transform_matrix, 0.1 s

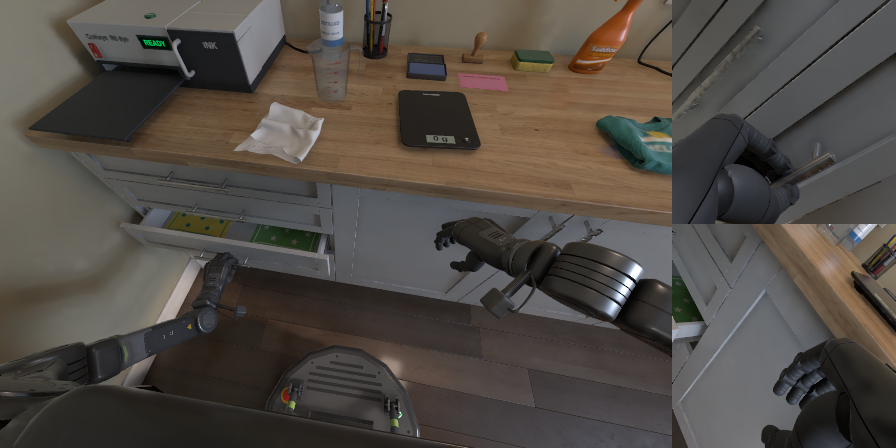R 378 -177 827, 15 9 -98, 83 53 18, 28, tips 15 25 125, 21 69 125, 4 69 125, -12 69 122, -28 71 109. L 421 415 505, 61 8 -79, -78 -8 -62, 1, tips 15 -42 124, 20 -56 126, 4 -60 125, -12 -65 122, -28 -54 109. Base. Head 8 50. Camera 125 11 1288, 54 9 -84, 14 -99 -2
right matrix: -0.535 0.831 0.151 0.378 0.845 0.527 0.092 -0.177 -0.003 0.177 -0.984 0.827; gripper: 0.028; thumb: 0.015 0.025 0.125; index: 0.021 0.069 0.125; middle: 0.004 0.069 0.125; ring: -0.012 0.069 0.122; little: -0.028 0.071 0.109
left matrix: 0.118 -0.782 0.612 0.421 -0.993 -0.085 0.083 0.415 -0.013 -0.617 -0.787 0.505; gripper: 0.001; thumb: 0.015 -0.042 0.124; index: 0.020 -0.056 0.126; middle: 0.004 -0.060 0.125; ring: -0.012 -0.065 0.122; little: -0.028 -0.054 0.109
base: 0.000 0.000 0.000
head: 0.140 0.874

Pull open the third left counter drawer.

right matrix: -0.535 0.831 0.152 0.378 0.845 0.527 0.092 -0.177 -0.004 0.178 -0.984 0.827; gripper: 0.029; thumb: 0.015 0.025 0.124; little: -0.027 0.071 0.109
left matrix: 0.119 -0.783 0.610 0.400 -0.993 -0.093 0.074 0.417 -0.001 -0.615 -0.789 0.506; gripper: 0.000; thumb: 0.021 -0.080 0.099; index: 0.019 -0.031 0.114; middle: 0.004 -0.049 0.119; ring: -0.012 -0.057 0.119; little: -0.027 -0.054 0.109
